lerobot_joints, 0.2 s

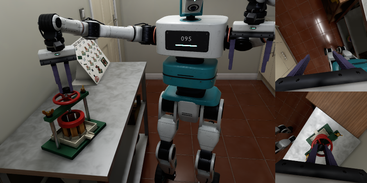R joints 108 40 -90 53 94 -107 -30, 571 -382 254, 0 0 -100, 67 -74 0, 28. L joints 143 64 -104 124 129 -105 62, 294 265 302, 0 0 -100, 0 -100 0, 101. Torso joints 383. Base. Camera 1177 232 641, -80 -39 -46, -41 91 -7
{"right_j1.pos": 107.7, "right_j2.pos": 40.3, "right_j3.pos": -90.2, "right_j4.pos": 52.5, "right_j5.pos": 94.1, "right_j6.pos": -107.0, "right_j7.pos": -29.5, "right_grip.pos": 22, "left_j1.pos": 143.4, "left_j2.pos": 63.5, "left_j3.pos": -103.8, "left_j4.pos": 123.5, "left_j5.pos": 128.5, "left_j6.pos": -105.5, "left_j7.pos": 62.4, "left_grip.pos": 79, "t1.pos": 382.8, "forward.pos": 0.0, "left.pos": 0.0, "turn_left.pos": 0.0}

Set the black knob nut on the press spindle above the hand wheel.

{"right_j1.pos": 107.5, "right_j2.pos": 41.0, "right_j3.pos": -90.1, "right_j4.pos": 52.8, "right_j5.pos": 93.9, "right_j6.pos": -107.0, "right_j7.pos": -30.0, "right_grip.pos": 14, "left_j1.pos": 143.4, "left_j2.pos": 63.5, "left_j3.pos": -103.8, "left_j4.pos": 123.5, "left_j5.pos": 128.5, "left_j6.pos": -105.5, "left_j7.pos": 62.4, "left_grip.pos": 79, "t1.pos": 382.8, "forward.pos": 0.0, "left.pos": 0.0, "turn_left.pos": 0.0}
